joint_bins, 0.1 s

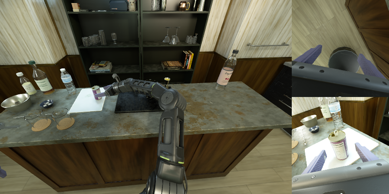R joints 59 39 48 77 20 27 -79, 740 -405 78, 85 34 -40, 37 -93 0, 88. L joints -33 27 -33 78 -6 80 4, 549 198 84, 0 0 -100, 0 -100 0, 110. Torso joints 538. Camera 30 -68 578, 51 -61 -61, -76 -65 0

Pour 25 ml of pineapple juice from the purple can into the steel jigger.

134 121 131 131 131 132 129 204 128 128 128 128 128 128 128 255 128
